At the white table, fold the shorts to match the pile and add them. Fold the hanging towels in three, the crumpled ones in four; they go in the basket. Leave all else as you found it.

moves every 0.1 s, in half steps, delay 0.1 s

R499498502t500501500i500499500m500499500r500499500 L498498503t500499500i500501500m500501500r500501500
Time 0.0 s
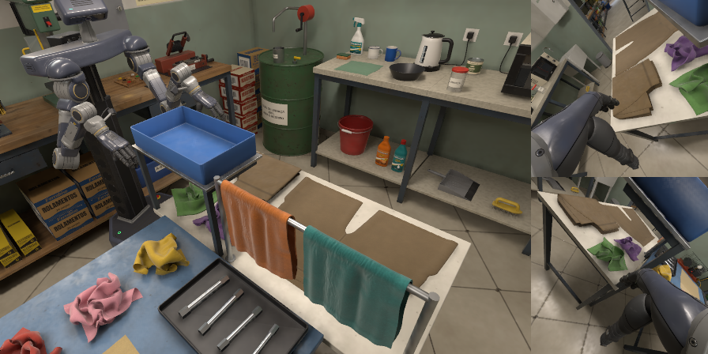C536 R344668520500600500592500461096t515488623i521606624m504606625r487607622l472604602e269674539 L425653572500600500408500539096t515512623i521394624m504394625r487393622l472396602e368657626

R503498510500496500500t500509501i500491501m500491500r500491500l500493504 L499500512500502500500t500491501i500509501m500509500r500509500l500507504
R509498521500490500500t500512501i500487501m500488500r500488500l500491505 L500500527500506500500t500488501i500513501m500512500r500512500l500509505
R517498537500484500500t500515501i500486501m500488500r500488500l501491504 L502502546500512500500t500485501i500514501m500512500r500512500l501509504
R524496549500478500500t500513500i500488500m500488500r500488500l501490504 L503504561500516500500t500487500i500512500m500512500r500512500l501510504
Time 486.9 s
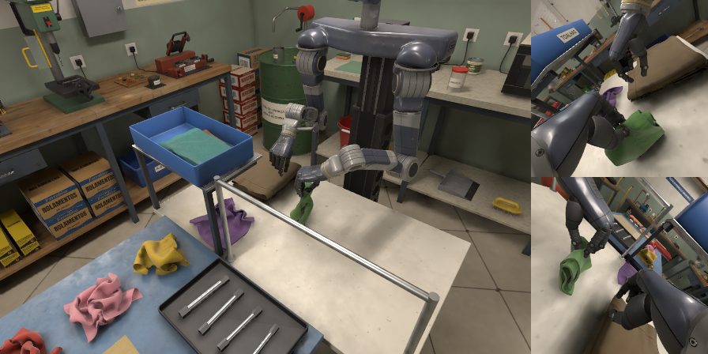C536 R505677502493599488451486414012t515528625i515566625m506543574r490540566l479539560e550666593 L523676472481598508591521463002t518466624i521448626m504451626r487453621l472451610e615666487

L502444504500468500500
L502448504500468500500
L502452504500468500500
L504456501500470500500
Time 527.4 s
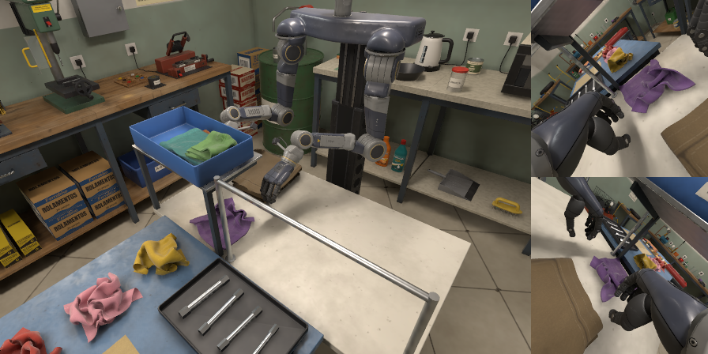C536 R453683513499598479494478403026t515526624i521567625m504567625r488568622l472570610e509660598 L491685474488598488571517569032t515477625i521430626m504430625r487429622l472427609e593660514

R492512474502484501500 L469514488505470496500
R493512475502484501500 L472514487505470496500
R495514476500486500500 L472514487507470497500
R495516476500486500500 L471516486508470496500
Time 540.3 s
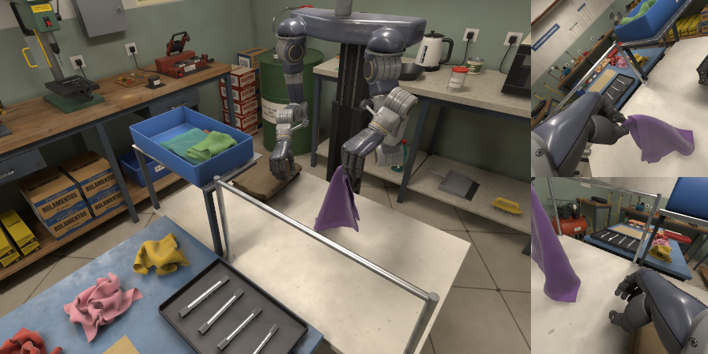C536 R511676493529589465442487419030t515525624i521569625m503569625r488569621l472571609e529660605 L552636441487599494589514544000t518462625i522446627m502450625r488453621l473451609e601653490

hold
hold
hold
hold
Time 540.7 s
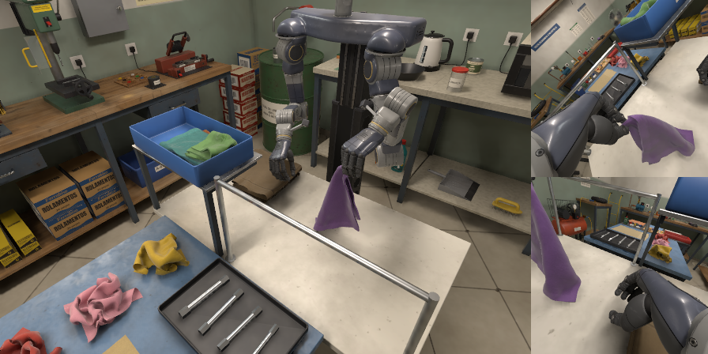C536 R511676494529589465442487419030t515525624i521569625m503569625r488569621l472571609e529660605 L552636441487599494589514544000t518462625i522446627m502450625r488453621l473451609e601653490

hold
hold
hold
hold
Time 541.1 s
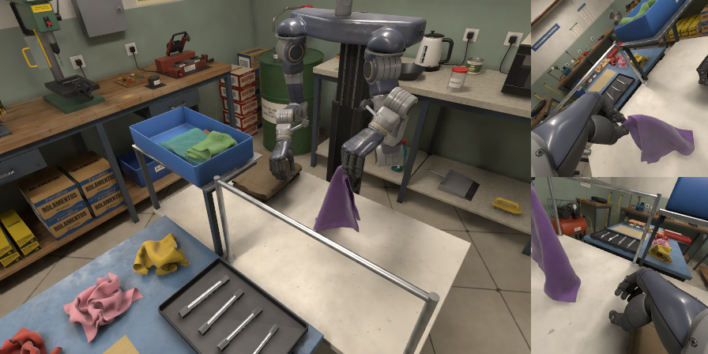C536 R511676493529589465442487419030t515525624i521569625m503569625r488569621l472571609e529660605 L552636441487599494589514544000t518462625i522446627m502450625r488453621l473451609e601653490

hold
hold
L496492505500494500500
L493484507499488502500
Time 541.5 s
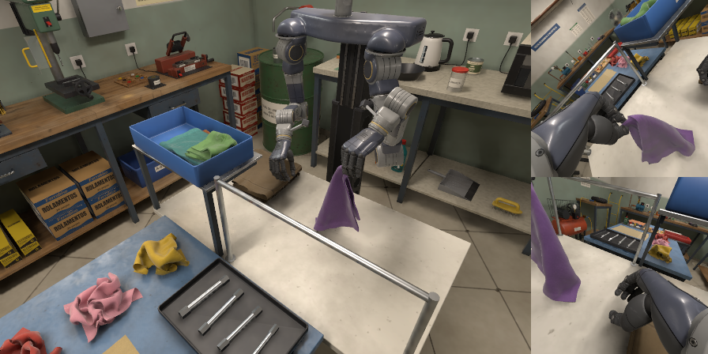C536 R511676494529589465442487419030t515525624i521569625m503569625r488569621l472571609e529660605 L552636441487599494589514544000t518462625i522446627m502450625r488453621l473451609e601653490

L487478511499482502500
L483472513500476500500
L481470513501472498500
L480470510501470498500
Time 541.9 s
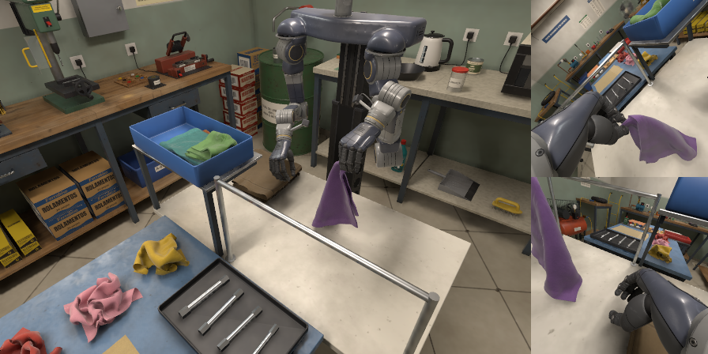C536 R511676494529589465442487419030t515525624i521569625m503569625r488569621l472571609e529660605 L550632443488599492582514555000t518462625i522446627m502450625r488453621l473451609e599652488

L480472510500470500500
L482472512500470500500
L482474512499468502500e483480468
L483474510497468500500e494474464
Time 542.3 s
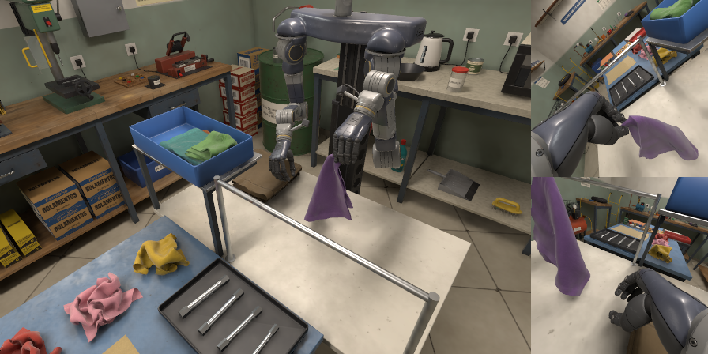C536 R511676493529589465442487419030t515525624i521569625m503569625r488569621l472571609e529660605 L545626445490599490567514573000t517462625i522446627m502450625r488453621l473451609e595649481

L483478510500470500500e528452441
L483480510500470500500m503511494e562424421
L487484508500468500500e569398414
L488486506502468501500e559380419
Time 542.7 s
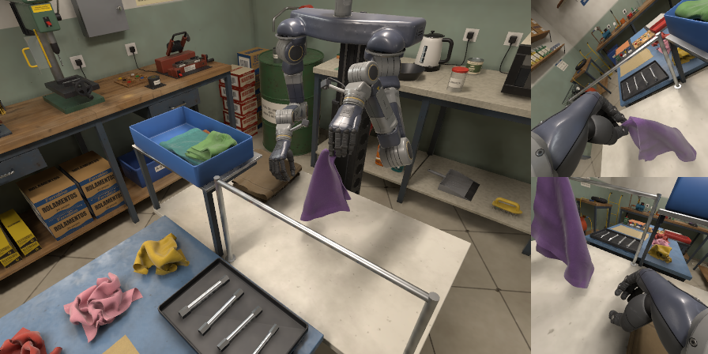C536 R511676494529589465442487419030t515525624i521569625m503569625r488569621l472571609e529660605 L541621446493599487549515586000t516462625i522446627m502450625r488453621l473451609e601638469

L487486508502468501500e540368428
L484486508502468501500e522362439
R499498504 L485486507502468501500e503366455
L487486508502468501500e492374467
